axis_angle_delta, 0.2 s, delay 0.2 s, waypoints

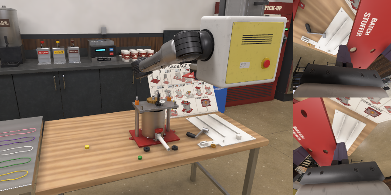R 412 -159 311, -11 19 -98, 48 -85 -22, 0. L 327 -36 310, 11 -20 -97, 49 -84 23, 0. Base. Camera -760 734 631, 88 -36 -33, -37 -93 1

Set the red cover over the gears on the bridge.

right position: -0.4 0.5 0.0; rotation: 0.91 0.40 0.08 1.0
left position: 0.3 -0.4 0.1; rotation: -0.88 -0.47 -0.07 1.5
base: 0.0 0.0 1.7
